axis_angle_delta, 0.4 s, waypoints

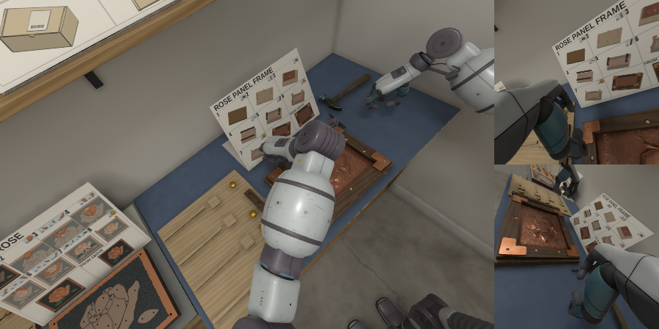R 682 -346 905, 0 0 -100, 53 85 1, 11, tips 24 36 133, 26 81 135, 8 54 93. L 688 115 945, 4 3 -100, -90 -44 -5, 25, tips 24 -27 134, 24 -91 136, 8 -54 93. Base. Camera 341 328 1607, 52 -16 -84, -52 -84 -16

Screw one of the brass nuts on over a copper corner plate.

right position: 0.0 0.0 0.0; rotation: -0.92 0.39 0.00 0.1; gripper: 1.1; thumb: 0.0 0.0 0.0; index: 0.0 0.0 0.0; middle: 0.0 0.0 0.0
left position: -7.2 11.9 -2.6; rotation: -0.02 -0.05 1.00 8.1; gripper: 2.2; thumb: 0.0 -0.2 -0.1; index: 0.1 0.3 -0.2; middle: 0.0 0.0 0.0
base: 0.0 0.0 0.0
